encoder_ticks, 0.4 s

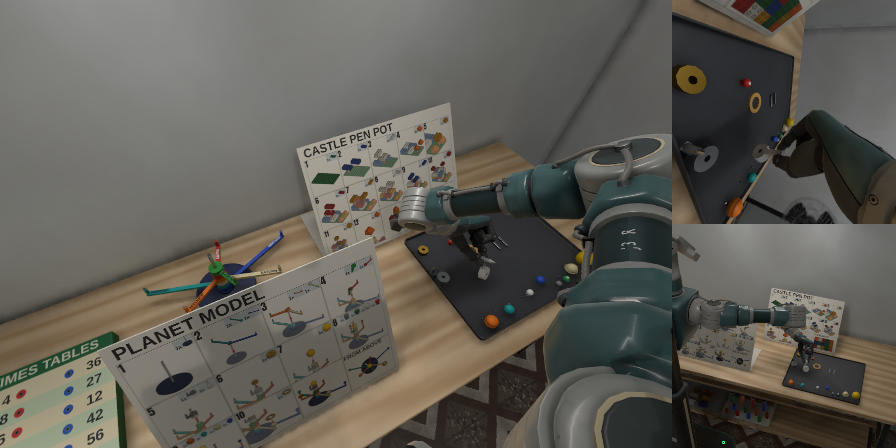R joints 80 62 -122 88 53 -99 87, 366 -507 89, -71 -29 -64, 42 -91 -4, 0, tips 17 37 125, 17 56 126, 6 45 65, -10 42 58, -22 41 52. Torso joints 744. Base. Head -24 50. Camera 124 -37 701, 59 -26 -77, -41 -91 0
2955,2753,662,3054,2650,927,3034,0,17,37,125,17,56,126,6,45,65,-10,42,58,-22,41,52,744,0,0,2048,1775,2616

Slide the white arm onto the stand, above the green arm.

2929,2687,589,3026,2585,886,2967,0,17,46,122,18,48,123,6,45,65,-10,42,57,-22,41,52,747,0,0,2048,1775,2616
